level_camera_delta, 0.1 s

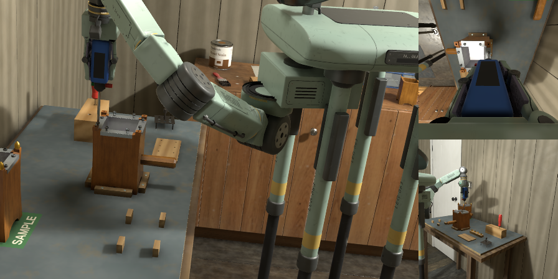R -219 487 1501, 0 99 11, -100 -1 4, 41. Base. Camera 816, 4 39 92, 99 -10 0

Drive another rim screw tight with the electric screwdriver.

R499507500500500500487 B500500500
